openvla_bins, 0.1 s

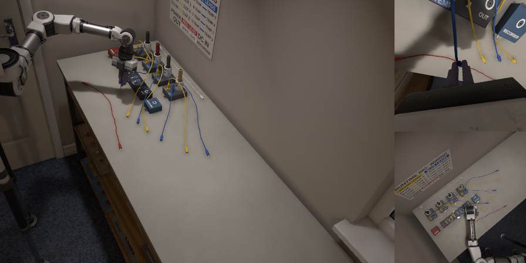R -359 -238 1762, -20 84 50, 90 36 -24, 11. Base. Camera 2047, 10 -72 -69

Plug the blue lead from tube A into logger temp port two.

128 124 131 137 138 130 1 128 128 128
